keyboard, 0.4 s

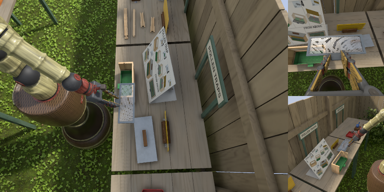R -197 909 355, 53 85 0, 1 -1 -100, 39. Base. Camera 1990, -4 92 39, 100 4 0

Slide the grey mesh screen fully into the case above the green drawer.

> a80 f5 w56 x39
